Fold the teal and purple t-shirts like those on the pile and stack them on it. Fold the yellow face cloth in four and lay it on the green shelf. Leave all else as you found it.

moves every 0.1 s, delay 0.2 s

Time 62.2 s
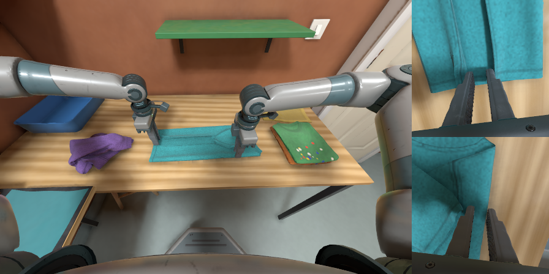C549 R534621337500600500506500400020e618542330 L444622354500600501506501400020e372528316 E500549

R500477495 L500477495
R500475496 L500476496
R500477498 L500477497
R501484498 L501484498
R501492499
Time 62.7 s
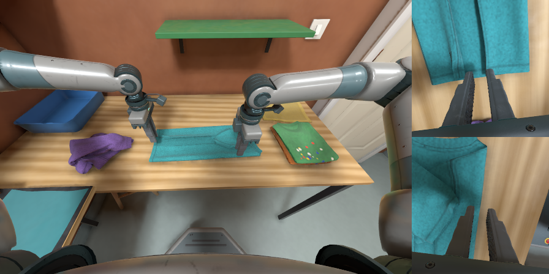C549 R534613336500600500506500400020e619537330 L444613352500600501506501400020e371525314 E500549

hold
hold
hold
R494498505500496500520 L499498496499496500520
R489497512500492500500 L499497493499492500500
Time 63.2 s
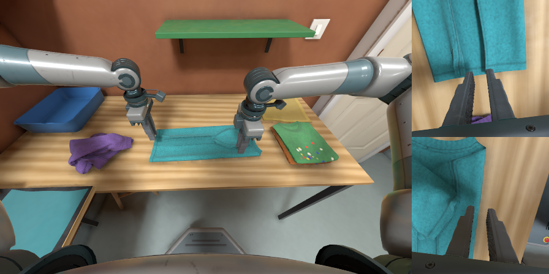C549 R535610335500600500506500400020e619535329 L444610352500600501506501400020e371523314 E500549

R483496517500489500500 L498497491500489500500
R481496519500488500500 L498497491500488500500
R479495520501486500500 L498497490500487500500e498495496
R478496521501485500500 L498497490500485500500
R477496521501484500500 L499497489500484500500
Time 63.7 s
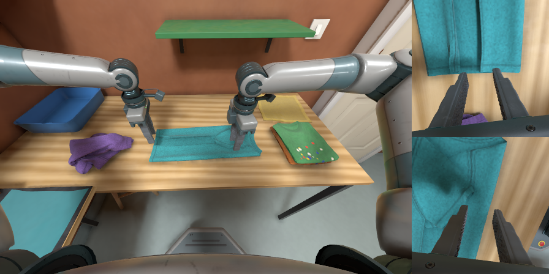C549 R529609342500600499519499402040e614535332 L444610349500600500519500402040e370523312 E500549

R475496522500484500500 L499497489500484500500
R473496522500483500500e471499513 L499498489500483500500
R471497522501483500500e469499513 L499498489500483500500
R470498521501482501500e469500512 L499498490500482500500
R469498520501482501500 L500498490500482500500
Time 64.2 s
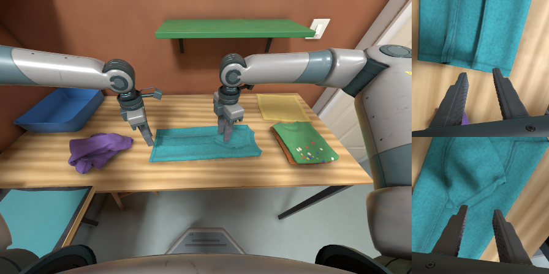C549 R518607351500600499542499409040e603535338 L443609345500600500542500409040e368521310 E500549

R468498519501481501500 L500498490500481500500
R467498518501481500500 L500498490500481500500
R466498517501481500500 L500499491499481500500
R465498515501480500500 L501499491499481500500
R463499513501480500500 L501499492500480500500
